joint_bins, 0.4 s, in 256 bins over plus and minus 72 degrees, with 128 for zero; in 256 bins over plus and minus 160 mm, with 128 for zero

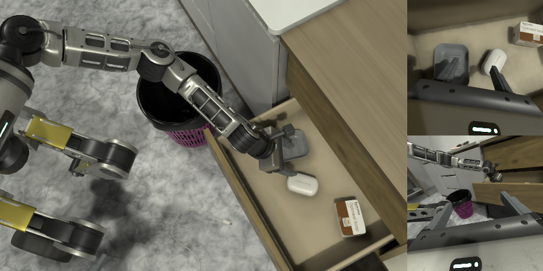R joints -2 33 3 106 -67 76 -74, 380 -160 252, 18 98 -11, 98 -18 -1, 110. L joints 57 24 -74 52 33 -51 -119, 653 256 65, 55 18 -82, 32 -95 1, 72. Torso joints 24. Camera 688 -132 1141, -25 33 -91, 94 31 -14

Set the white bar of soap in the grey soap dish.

128 128 128 128 128 128 128 255 128 129 125 131 131 140 112 167 128
